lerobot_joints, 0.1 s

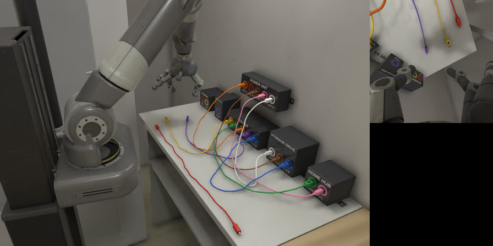R joints -5 38 59 105 -52 46 -82, 427 483 162, 8 32 -94, -87 49 9, 76, tips 0 -51 176, 30 125 157, 0 49 178, -30 125 157. Torso joints 704. Camera 123 -699 648, 22 85 -47, 97 -25 0
{"j1.pos": -4.6, "j2.pos": 38.3, "j3.pos": 58.5, "j4.pos": 105.2, "j5.pos": -52.0, "j6.pos": 46.2, "j7.pos": -81.6, "grip.pos": 50, "thumb_x.pos": 0.0, "thumb_y.pos": -50.8, "thumb_z.pos": 176.0, "index_x.pos": 30.3, "index_y.pos": 125.0, "index_z.pos": 156.6, "middle_x.pos": 0.0, "middle_y.pos": 48.9, "middle_z.pos": 177.7, "ring_x.pos": -30.3, "ring_y.pos": 124.7, "ring_z.pos": 156.9, "t1.pos": 704.2}

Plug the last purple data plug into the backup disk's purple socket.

{"j1.pos": -6.4, "j2.pos": 44.0, "j3.pos": 57.5, "j4.pos": 105.6, "j5.pos": -54.5, "j6.pos": 41.7, "j7.pos": -85.9, "grip.pos": 50, "thumb_x.pos": 0.0, "thumb_y.pos": -50.3, "thumb_z.pos": 175.5, "index_x.pos": 30.3, "index_y.pos": 125.3, "index_z.pos": 156.1, "middle_x.pos": 0.0, "middle_y.pos": 48.7, "middle_z.pos": 177.8, "ring_x.pos": -30.3, "ring_y.pos": 124.6, "ring_z.pos": 156.9, "t1.pos": 704.2}
